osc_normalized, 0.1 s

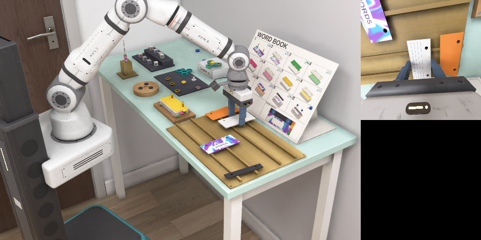R 429 -461 27, 0 0 -100, 33 94 0, 53. Base. Camera -638 -1231 810, 61 60 -51, 68 -73 -4

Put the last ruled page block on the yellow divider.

[-0.014, 0.054, 0.118, 0.001, 0.000, -0.097, 0.08, 0.000, 0.000, 0.000]
